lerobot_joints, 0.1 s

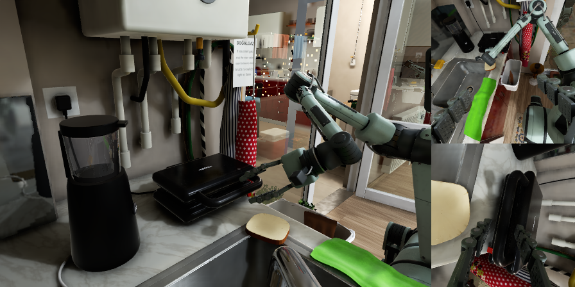R joints -48 136 50 112 -114 101 46, 582 -374 88, 37 -74 -56, 0 -60 80, 48. L joints 122 39 -44 108 -58 89 28, 321 15 407, 31 -72 -62, -92 -38 -2, 116. Torso joints 294. Camera 1073 37 418, -63 -71 -31, -75 66 1
{"right_j1.pos": -48.3, "right_j2.pos": 136.4, "right_j3.pos": 50.1, "right_j4.pos": 111.8, "right_j5.pos": -113.9, "right_j6.pos": 101.4, "right_j7.pos": 45.9, "right_grip.pos": 41, "left_j1.pos": 122.3, "left_j2.pos": 38.6, "left_j3.pos": -43.6, "left_j4.pos": 107.7, "left_j5.pos": -58.4, "left_j6.pos": 88.9, "left_j7.pos": 27.7, "left_grip.pos": 100, "t1.pos": 294.2}

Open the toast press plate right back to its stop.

{"right_j1.pos": -49.1, "right_j2.pos": 135.1, "right_j3.pos": 48.5, "right_j4.pos": 110.9, "right_j5.pos": -116.1, "right_j6.pos": 99.3, "right_j7.pos": 45.1, "right_grip.pos": 41, "left_j1.pos": 122.3, "left_j2.pos": 38.6, "left_j3.pos": -43.6, "left_j4.pos": 107.7, "left_j5.pos": -58.4, "left_j6.pos": 88.9, "left_j7.pos": 27.7, "left_grip.pos": 100, "t1.pos": 294.6}
